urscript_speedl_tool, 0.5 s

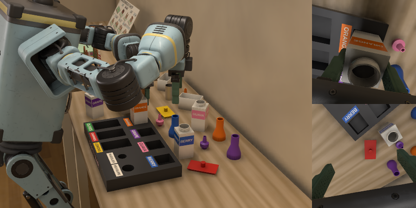R 64 538 1216, 0 100 0, 13 0 99, 110. L -72 708 1492, 0 100 0, 95 0 32, 56. Base. Camera 829, 0 43 90, 100 1 0

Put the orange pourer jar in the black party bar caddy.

speedl(in_tool([0.000, 0.000, 0.000, 0.00, 0.00, 0.00]), a=5) # right
rq_move(0) # right
speedl(in_tool([-0.001, 0.000, 0.026, 0.00, 0.00, 0.00]), a=5) # left
rq_move(137) # left
set_base([0.000, 0.000, 0.000])
